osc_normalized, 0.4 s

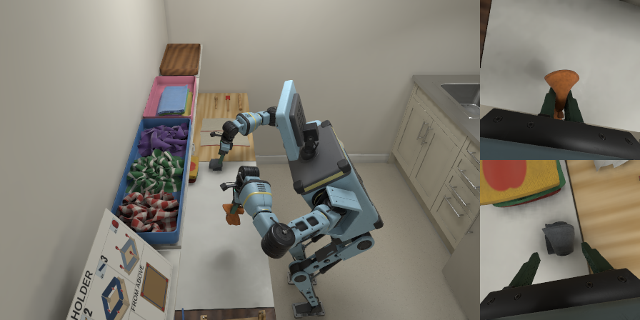R 539 -400 75, 29 1 -96, -1 -100 -1, 81. L 482 162 226, 30 0 -95, 0 -100 0, 16. Base. Camera 516 1232 1348, -5 -78 -62, -100 4 2

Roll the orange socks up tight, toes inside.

[-0.050, 0.087, 0.240, -0.002, -0.013, 0.000, -0.36, -0.005, -0.041, 0.018, -0.072, 0.022, 0.156, 0.73, 0.000, 0.000, 0.000]
